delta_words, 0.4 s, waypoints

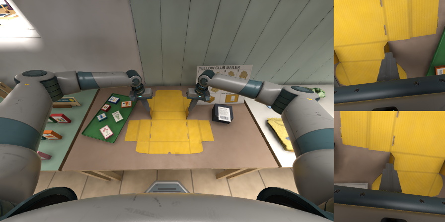R 160 636 498, -17 98 0, -98 -17 0, 0. L -128 636 497, 17 99 0, -99 17 0, 0. Base. Head 0 53. Camera 1547, 0 80 60, 100 0 0

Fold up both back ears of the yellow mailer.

R left 54 down 41 tipleft 8 open 1 L right 53 down 42 away 1 tipright 8 B500500500 E501500
